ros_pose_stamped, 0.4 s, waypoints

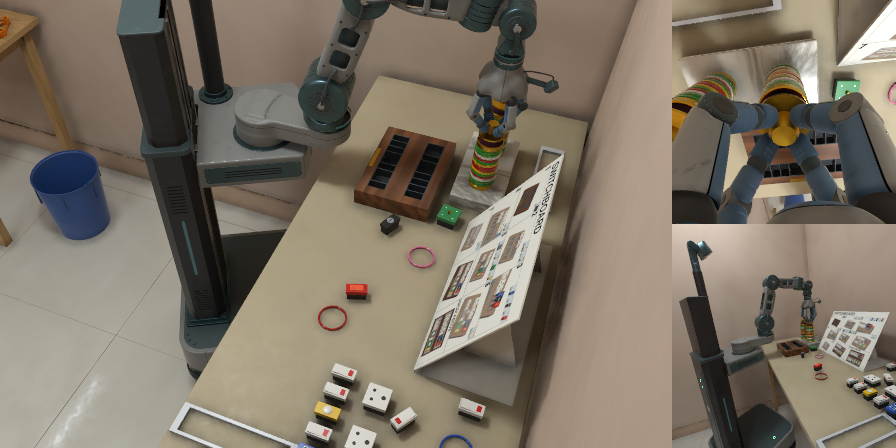R 561 -195 212, 0 0 -100, -99 -15 0, 22, tips 0 -21 156, 20 0 156, 0 20 156, -20 0 156. Base. Camera 82 -1279 1134, 8 67 -74, 99 -12 0
pose: {position: {x: 0.5615, y: -0.1945, z: 0.2119}, orientation: {x: 0.760, y: -0.650, z: -0.001, w: 0.000}}
gripper: {position: 0.0217}
thumb: {thumb_x: 0.0000, thumb_y: -0.0205, thumb_z: 0.1559}
index: {index_x: 0.0205, index_y: 0.0000, index_z: 0.1560}
middle: {middle_x: 0.0000, middle_y: 0.0202, middle_z: 0.1559}
ring: {ring_x: -0.0202, ring_y: 0.0000, ring_z: 0.1563}
base: {forward: 0.0000, left: 0.0000, turn_left: 0.000}

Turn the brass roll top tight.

pose: {position: {x: 0.5607, y: -0.1944, z: 0.2147}, orientation: {x: 0.881, y: -0.472, z: 0.000, w: 0.001}}
gripper: {position: 0.0310}
thumb: {thumb_x: 0.0000, thumb_y: -0.0253, thumb_z: 0.1561}
index: {index_x: 0.0252, index_y: 0.0000, index_z: 0.1565}
middle: {middle_x: 0.0000, middle_y: 0.0248, middle_z: 0.1563}
ring: {ring_x: -0.0249, ring_y: 0.0000, ring_z: 0.1568}
